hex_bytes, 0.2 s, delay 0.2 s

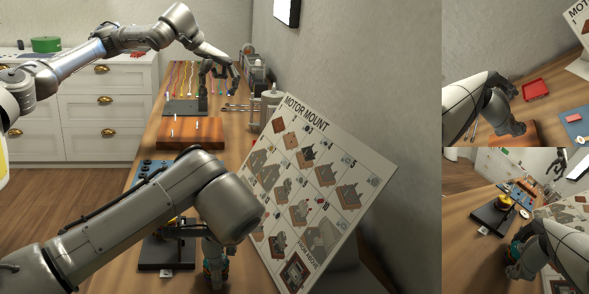R -3 506 594, 0 100 2, -3 -2 100, 50, tips 13 17 134, 26 83 136, 7 84 135, -11 46 61. L -2 331 1174, 2 100 0, -98 2 -21, 63, tips 12 -11 134, 26 -90 135, 7 -91 135, -11 -43 71. Base. Camera 536, 1 40 92, 100 -2 0

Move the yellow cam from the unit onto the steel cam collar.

7FE80A77E8008008007308008008008008008008008008008017F4824800800800800800800639800800800800800800800800800800800800800800800
